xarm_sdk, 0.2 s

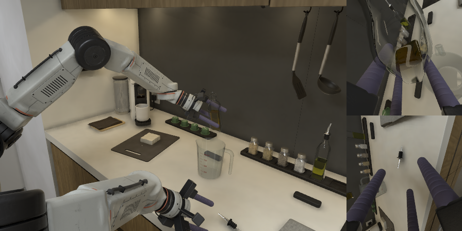R 693 131 98, 65 39 -65, 16 -91 -38, 76. L 797 548 247, 89 -11 -45, -33 -83 -46, 67. Camera 614 -505 657, -1 93 -35, 100 1 0
right.set_servo_cartesian([693.1, 131.3, 97.9, -149.4, -41.2, -11.1])
right.set_gripper_position(555)
left.set_servo_cartesian([797.3, 548.0, 246.7, -134.7, -50.2, -59.6])
left.set_gripper_position(488)

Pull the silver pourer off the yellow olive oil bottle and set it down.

right.set_servo_cartesian([693.2, 131.2, 97.9, -149.4, -41.2, -11.1])
left.set_servo_cartesian([819.1, 593.8, 236.4, -126.4, -45.5, -67.7])
left.set_gripper_position(417)
